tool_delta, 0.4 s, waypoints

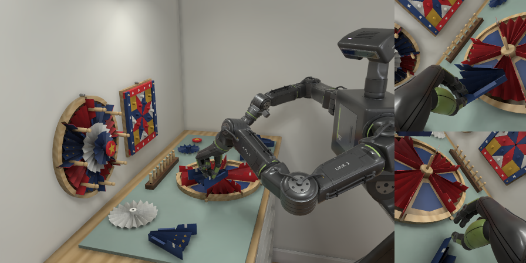R 172 571 1468, -3 100 -1, -98 -3 -21, 15, tips 15 32 125, 24 62 125, 6 62 125, -10 40 66, -22 39 59. L 32 537 1105, -1 100 0, 78 0 -63, 0, tips 15 -40 124, 24 -51 125, 6 -51 125, -10 -42 56, -22 -41 51. Base. Camera 1511, -1 32 95, 100 3 0

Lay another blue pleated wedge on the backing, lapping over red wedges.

R440417502503500453501t500500500i500501500m501500500l500500499 L530462505501499470501t501489496i498505498m499506497r500500500l500500500 B500500500
